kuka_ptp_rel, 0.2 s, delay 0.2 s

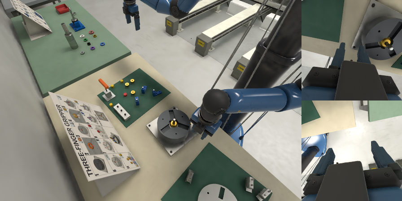R joints 72 27 78 0 -105 -72, 243 -703 227, 0 0 -100, 0 -100 0, 94. L joints -28 1 100 0 -100 38, 403 46 147, 1 -1 -100, 18 -98 1, 34. Torso joints 845. Base. Camera 698 161 763, -31 -49 -82, -81 58 -5

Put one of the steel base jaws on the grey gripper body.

R: PTP_REL {A1 0.00, A2 -0.04, A3 0.09, A4 0.00, A5 -0.04, A6 0.00}
L: PTP_REL {A1 7.18, A2 -3.89, A3 2.77, A4 -0.15, A5 1.29, A6 -3.25}
